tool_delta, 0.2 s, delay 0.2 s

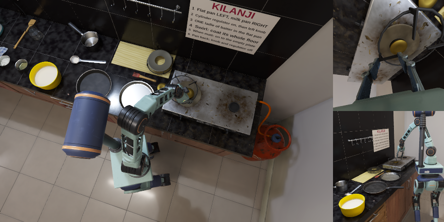R 135 1229 464, 39 90 21, -46 -1 89, 60. Base. Camera 2244, 0 96 29, 100 0 0

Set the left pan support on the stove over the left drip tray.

R500501499500500500491 B541482500
